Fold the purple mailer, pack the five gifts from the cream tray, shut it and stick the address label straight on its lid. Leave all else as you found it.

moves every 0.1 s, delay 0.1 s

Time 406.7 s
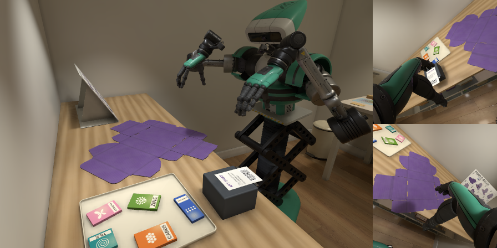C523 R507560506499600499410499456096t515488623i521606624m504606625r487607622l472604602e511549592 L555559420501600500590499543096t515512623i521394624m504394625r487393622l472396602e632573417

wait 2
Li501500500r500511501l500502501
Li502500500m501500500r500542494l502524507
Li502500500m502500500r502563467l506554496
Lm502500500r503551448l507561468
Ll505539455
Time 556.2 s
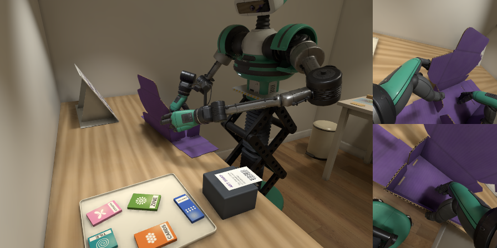C523 R496610514528594517418533454075t519515626i521605625m504605625r488607621l472603603e526583594 L487587466466547581592500539068t515495625i524412625m506412625r490460566l479461559e605542421

L508499513e502493498
L510499510e506494498
L510500508e506495498
L509500507e506495498
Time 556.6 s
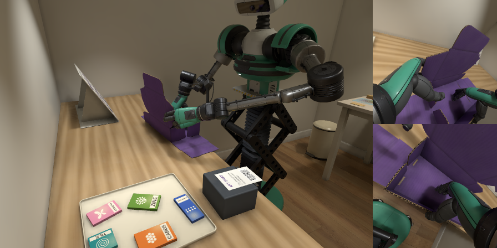C523 R496610514528594517418533454075t519515626i521605625m504605625r488607621l472603603e526583594 L492586471466547581592500539068t515495625i524412625m506412625r490460566l479461559e607539420

L509501506i499500500e506496498
L509500505e506496499
L508501506e505497499
L505500504e504497499
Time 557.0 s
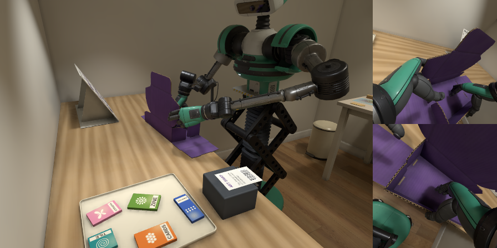C523 R496610514528594517418533454075t519515626i521605625m504605625r488607621l472603603e526583594 L496586474466547581592500539068t515495625i523412625m506411625r490460566l479461559e610537419

Le501500500
Le500500500
L498500500e499501500
L495500497e497503501
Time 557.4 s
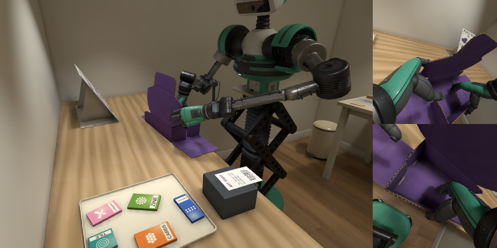C523 R496610514528594517418533454075t519515626i521605625m504605625r488607621l472603603e526583594 L496586474466547581592500539068t515495625i523412625m506411625r490460566l479461559e610537419

L492501494e496504501
L491500493e496504501
L492502493e497505501
L493501490e499505502
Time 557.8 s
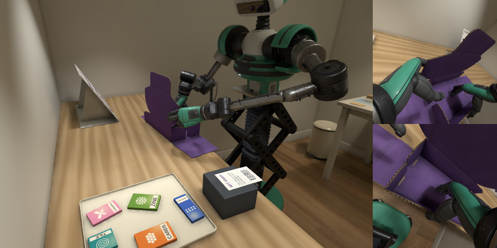C523 R496610514528594517418533454075t519515626i521605625m504605625r488607621l472603603e526583594 L493586471466547581592500539068t515495625i523412625m506412625r490460566l479461559e608538420

L497502487e503507502
L502503483e508508502
L506505480e512507501
L510505475
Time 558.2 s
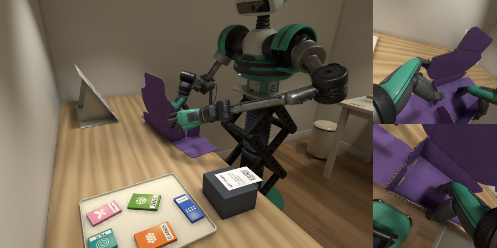C523 R496610514528594517418533454075t519515626i521605625m504605625r488607621l472603603e526583594 L494587463466547581592500539068t515495625i523412625m506412625r490460566l479461559e611541420

L514507472
L516507471
L516506473
L510504483
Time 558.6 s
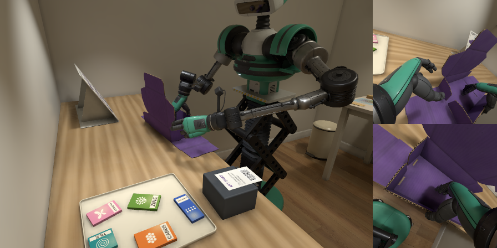C523 R496610514528594517418533454075t519515626i521605625m504605625r488607621l472603603e526583594 L501590452466547581592500539068t515495625i523412625m506412625r490460566l479461559e619544421

hold
hold
hold
hold
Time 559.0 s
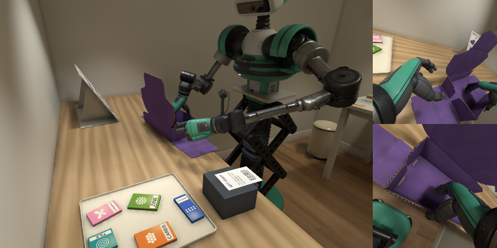C523 R496610514528594517418533454075t519515626i521605625m504605625r488607621l472603603e526583594 L501590451466547581592500539068t515495625i523412625m506412625r490460566l479461559e620544421

L506502504493502502500
L513504507486504504500
L516504508483505505500
L515503509483505505500
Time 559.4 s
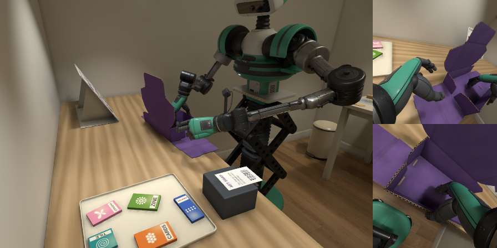C523 R496610514528594517418533454075t519515626i521605625m504605625r488607621l472603603e526583594 L506591454467558574594511533068t515495625i523412625m506412625r490460566l479461559e624541421

L515504510483505505500
L515504510483505505500
L516505510483506505500
L515504509483506505500
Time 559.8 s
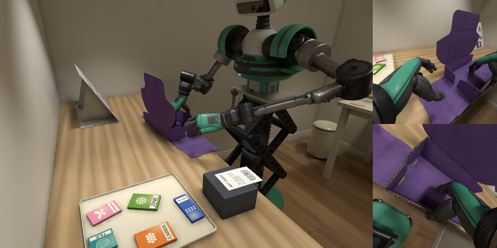C523 R496610514528594517418533454075t519515626i521605625m504605625r488607621l472603603e526583594 L513594458466573559594526521068t515495625i523412625m506412625r490460566l479461559e629536421

L514504509485505504500
L512503508487504504500
L510502509490504504500
L507501509493504503500
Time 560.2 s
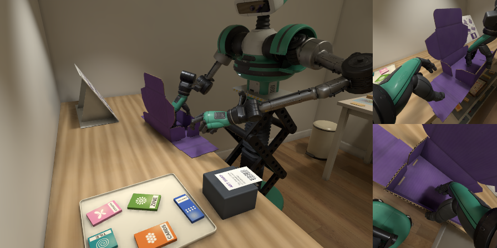C523 R496610514528594517418533454075t519515626i521605625m504605625r488607621l472603603e526583594 L519596461464581546593535509068t515495625i523412625m506412625r490460566l479461559e632532421

Re501501500 L506502507494503501500e507503503
L505502504494501501500e509508503
L506503502493501501500
L505502503493501502500
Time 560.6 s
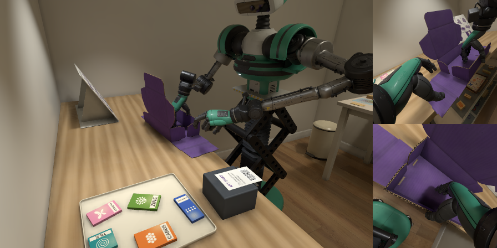C523 R496610514528594517418533454075t519515626i521605625m504605625r488607621l472603603e526583594 L522597462464585539592538503068t515495625i523412625m506412625r490460566l479461559e636533422

L506503505492501502500e508504503
L510506507489503503500e510502503
L513506508485505505500e512503505
L513507509484505505500e513505506
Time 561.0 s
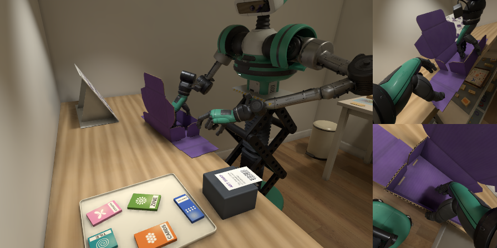C523 R496610514528594517418533454075t519515626i521605625m504605625r488607621l472603603e526583594 L527599465460588524590543490068t515495625i523412625m506412625r490460566l479461559e640535424

L512508509483505505500e510506506
L510508508483505505500e510508506
L508508507483505505500e510510507
L508509507483505505500e510511508
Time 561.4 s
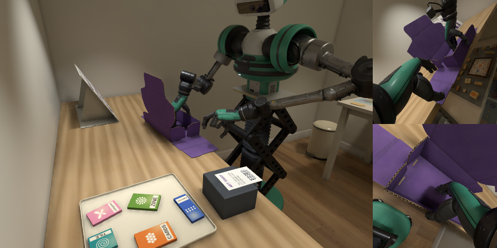C523 R496610514528594517418533454075t519515626i521605625m504605625r488607621l472603603e526583594 L530602467455589507586545475068t515495625i523412625m506412625r490460566l479461559e644538426

L508509507483505506500e509511508
L507509507483505506500e509512508
L505509505483505505500e508513509
L505510505483505505500e508513510
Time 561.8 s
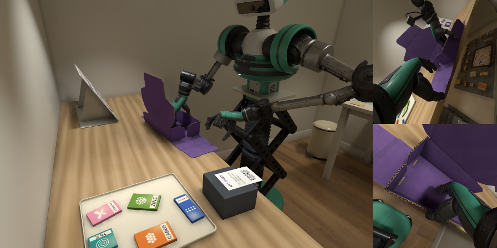C523 R496610514528594517418533454075t519515626i521605625m504605625r488607621l472603603e526583594 L533605469447584488579544457068t515495625i523412625m506412625r490460566l479461559e648543430

L505510505483505505500e508513510
L507510506483505505500
L508510507483505505500
L509511509483505505500
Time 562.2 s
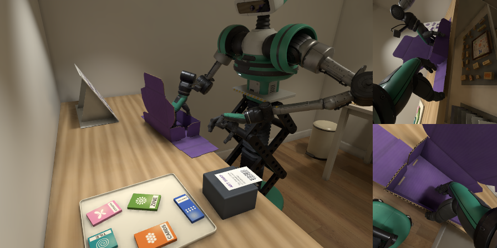C523 R496610514528594517418533454075t519515626i521605625m504605625r488607621l472603603e526583594 L536609471439574471572536441068t515495625i523412625m506412625r490460566l479461559e653549435

L509512509483505505500
L506513506484505505500
L502514503484505505500
L500515502483505505500
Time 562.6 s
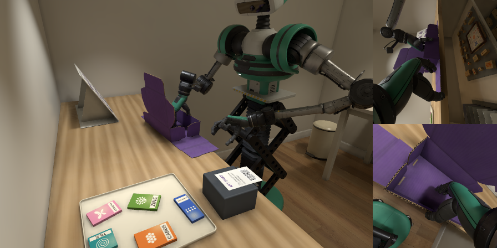C523 R496610514528594517418533454075t519515626i521605625m504605625r488607621l472603603e526583594 L539614473432560459565525429068t515495625i523412625m506412625r490460566l479461559e658556444

L499516501483505505500e506518521
L498517501483505505500e503516518
L497517500484505505500
L496515500485505504500
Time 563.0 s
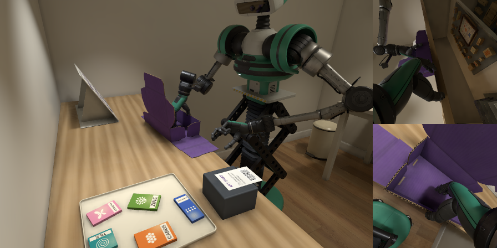C523 R496610514528594517418533454075t519515626i521605625m504605625r488607621l472603603e526583594 L538620473424542450559510420068t515495625i523412625m506412625r490460566l479461559e660563452

L494514498487504504500
L489511494490503503500
L485508491494502501500
L482505489
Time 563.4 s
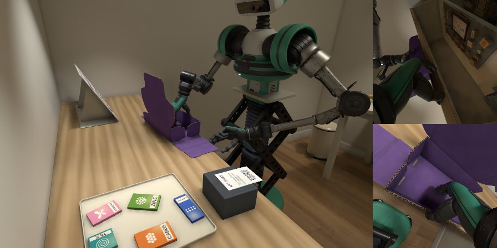C523 R496610514528594517418533454075t519515626i521605625m504605625r488607621l472603603e526583594 L533624470420531448555500416068t515495625i523412625m506412625r490460566l479461559e656568453

L483503489
L490501493
hold
L499500499
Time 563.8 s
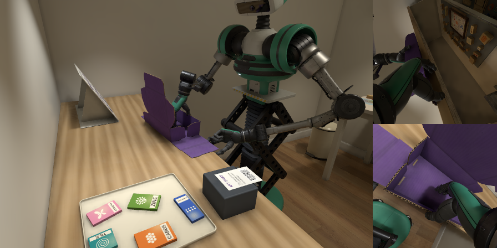C523 R496610514528594517418533454075t519515626i521605625m504605625r488607621l472603603e526583594 L529625468420531448555500416068t515495625i523412625m506412625r490460566l479461559e653570453

hold
L499498499
L499492500
L499487500
L499486500
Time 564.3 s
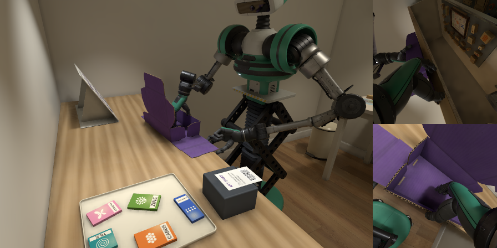C523 R496610514528594517418533454075t519515626i521605625m504605625r488607621l472603603e526583594 L529621468420531448554500416068t515495625i523412625m507412625r490460566l479461559e655570455

L499485500500500501500e504496499
L498484499e498490485
L496485498
L493488497m498500500
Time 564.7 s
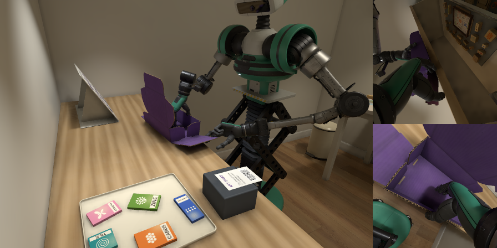C523 R496610513528594517418533454075t519516626i521605625m505606625r488607621l472603603e526583594 L529616468420531448554500416068t515495625i523412625m508412625r490460566l479461559e655567451

L491489496
L491489499502500499500
L491489502503501497500m497500501
L491486502506504495500
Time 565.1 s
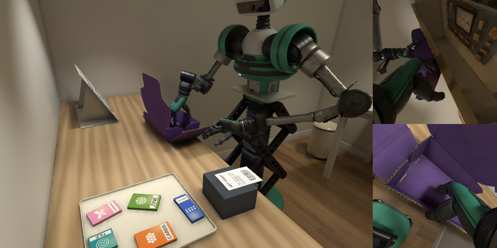C523 R496610513528595517417533454076t520516626i521605625m505610624r488607621l472603603e526583594 L526611468421534449554500416067t515495625i523412625m507413625r490460566l479461559e650563442

L492483501509507492500
L491480499512508491500
L490479497512509491500m499498500
L490481497511508492500
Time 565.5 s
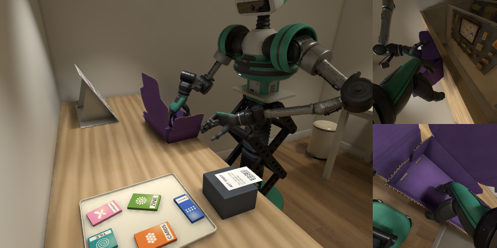C523 R496610513528595517417532454077t520516626i521605625m505611624r488607621l472603603e526583594 L523604469420550465543507410067t515495625i523412625m506413626r490460566l479461559e640548428

L490483498510506493500m499498499
L491485499509505494500m499497499
L491488500508504496500
L491491501506503497500
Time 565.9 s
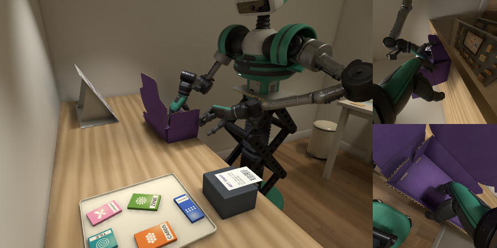C523 R496610513528595517417532454077t520516626i521605625m505611624r488607621l472603603e526583594 L520598469423560479537515408068t515495625i523412625m505411625r490460566l479461559e634538422

L492493503506503496500m500499500
L492492503505503496500
L491492503505502496500
L490493505506503496500m501499501
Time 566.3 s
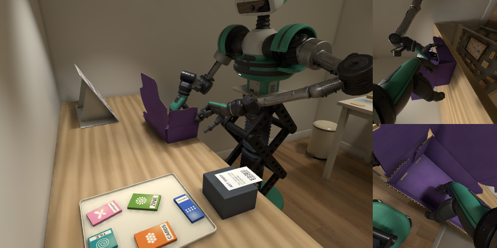C523 R496610513528595517417532454077t520516626i521605625m505611624r488607621l472603603e526583594 L517595471425565487534520408068t515495625i523412625m505411625r490460566l479461559e627532420

L488493506507503496500
L487493507507503495500
L484495510508504494500
L481497513509505494500
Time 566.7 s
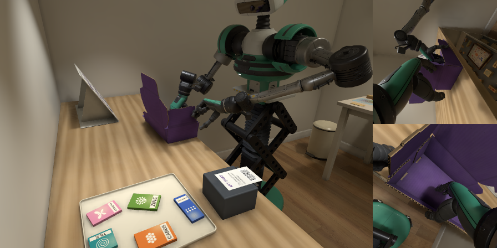C523 R496610513528595517417532454077t520516626i521605625m505611624r488607621l472603603e526583594 L512593475430571498531528409068t515495625i523412625m506412626r490460566l479461559e617525418

L480501515510504494500m500499500e463489500
L481505516511504493500i501496500m500500499e464493502
L483511516510503492500i501493500m500501499e466500504
L487515515508502492500i501491500e473504504
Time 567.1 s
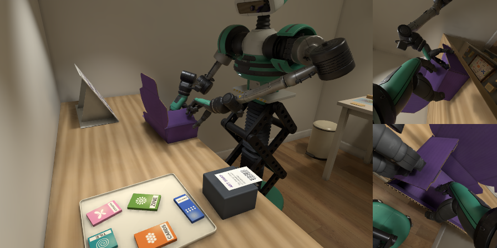C523 R496610513528595517417532454077t520516626i521605625m505611624r488607621l472603603e526583594 L505595481438577514529539413066t515495625i523416625m506411625r490460566l479461559e602522418

L493512509505501495500i501492500e484505503
Li501495500e495502501
hold
Li501500500
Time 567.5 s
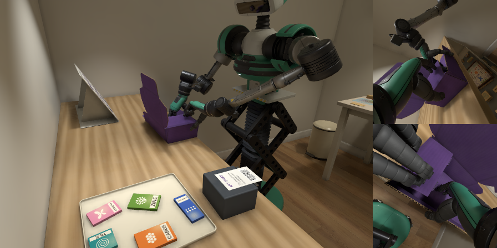C523 R496610513528595517417532454077t520516626i521605625m505611624r488607621l472603603e526583594 L504598484441579518530542414070t515495625i524408625m506412625r490460566l479461559e597523419

Li501501500
hold
Li501502500
Li501502500
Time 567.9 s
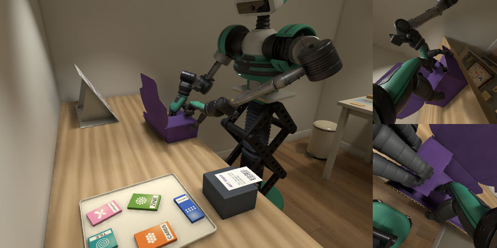C523 R496610513528595517417532454077t520516626i521605625m505611624r488607621l472603603e526583594 L504598484441579518530542414069t515495625i524409625m506412625r490460566l479461559e598523419

Li501503500
hold
Li501503501
L499501500t500501500
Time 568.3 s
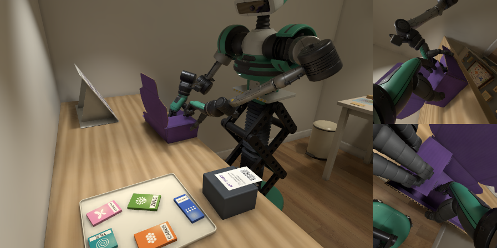C523 R496610513528595517417532454077t520516626i521605625m505611624r488607621l472603603e526583594 L504597484441579518530542414069t515495625i524410625m506412625r490460566l479461559e598523419

L496503500500501500500t500496499i500506500m500505500
L492506499501503501500t500496500i500504500
L488507498501504501500t500496500
L486508497501504500500i499501500m500500501
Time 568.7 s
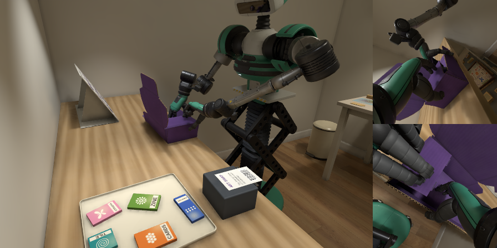C523 R496610513528595517417532454077t520516626i521605625m505611624r488607621l472603603e526583594 L501599484441577522525544414062t516491624i524412625m506416625r490460566l479461559e594523420

L486509497501504500500t500491500i499505500m500503500r500500499l500500499
L487509497501504501500t501481498i499511500m500509499r500500497l500500497
L490507498501503501500t502471494i499518499m500515497
Lt499506500i500505500m500498500r500500501l500500501
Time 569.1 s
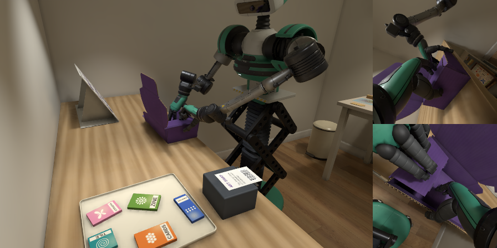C523 R496610513528595517417532454077t520516626i521605625m504611624r488607621l472603603e526583594 L497601483441576526521546414046t517481624i523415625m506425624r490460563l479461557e588525422

Rt500502500 Lt498510501i501503500m500492501l500500502
Rt500502500 Lt497513501m500490502
Rt500503500 Lt498503500m500500501r500500501l500500501
R501507502 L497503500496498500500t500491500m500508500
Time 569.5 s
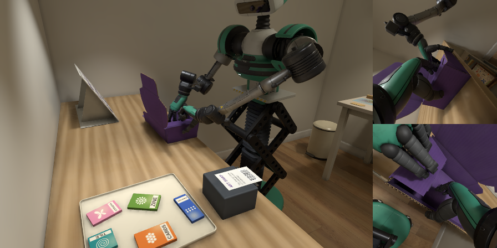C523 R496610513528595517417532454076t520517626i521605625m505611624r488607621l472603603e526583594 L496602483441576527521546414058t515491625i523417625m506417626r490460566l478461559e588525422

Rt499502500 L494506500489495502500t500487500m500512500
Rt499501500 L492508500485493503500t501488500i500501500m500511500
L492509500485492502500t500500499i500501500m500501500
L491509500485492502500t500494499i499504500m500502499r500500499l501500499
